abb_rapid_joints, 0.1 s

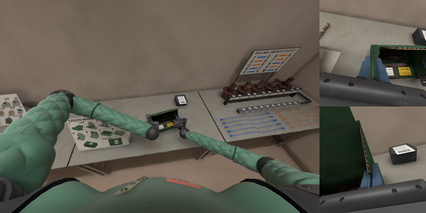R joints 20 40 -66 96 -74 -42 120, 726 -150 119, 96 26 -4, 26 -96 -5, 2. L joints 67 32 -118 124 4 -97 115, 586 78 216, 77 16 -62, 14 -99 -9, 16. Torso joints 944. Base. Head 0 50. Camera 140 -3 938, 64 0 -77, 0 -100 0
T_ROB_R: MoveAbsJ [19.5,39.8,-65.5,96.1,-73.9,-41.7,120.0], vmax, fine, tool0;
T_ROB_R: g_MoveTo 2.1;
T_ROB_L: MoveAbsJ [67.4,32.3,-118.0,124.0,3.8,-97.0,114.9], vmax, fine, tool0;
T_ROB_L: g_MoveTo 16.3;
Set_torso [943.7];
Set_base [0.0,0.0,0.0];
Set_head [0.2,49.9];

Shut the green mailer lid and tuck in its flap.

T_ROB_R: MoveAbsJ [19.5,39.7,-65.5,95.9,-74.4,-42.1,120.1], vmax, fine, tool0;
T_ROB_R: g_MoveTo 0.8;
T_ROB_L: MoveAbsJ [75.6,35.7,-119.9,128.5,13.1,-87.3,101.0], vmax, fine, tool0;
Set_base [0.0,-0.1,0.0];
Set_head [0.3,49.9];
